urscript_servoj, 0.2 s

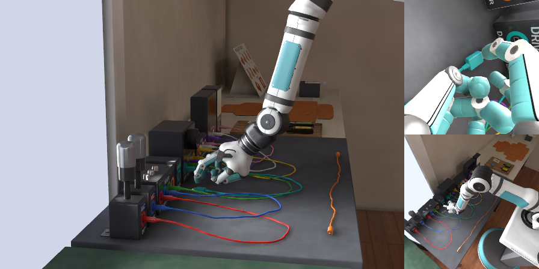R joints -17 66 98 35 -30 59, 698 116 22, 68 -9 -73, 9 -97 21, 34, tips 0 19 119, 33 -11 147, 20 28 147, 18 -13 97, 23 8 75. Torso joints 813. Base. Camera 407 1730 519, 18 -96 -21, -98 -19 0
servoj([-0.2889, 1.1581, 1.7090, 0.6102, -0.5156, 1.0295])
rq_move(200)
set_thumb([0.000, 0.019, 0.119])
set_index([0.033, -0.011, 0.147])
set_middle([0.020, 0.028, 0.147])
set_ring([0.018, -0.013, 0.097])
set_little([0.023, 0.008, 0.075])
set_torso([0.813])
set_base([0.000, 0.000, 0.0000])

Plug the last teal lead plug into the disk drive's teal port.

servoj([-0.3163, 1.1904, 1.6753, 0.7379, -0.5208, 0.9814])
rq_move(191)
set_thumb([0.000, 0.028, 0.100])
set_index([0.033, -0.010, 0.147])
set_ring([0.012, -0.017, 0.094])
set_little([0.020, 0.007, 0.094])
set_base([0.000, 0.000, 0.0002])
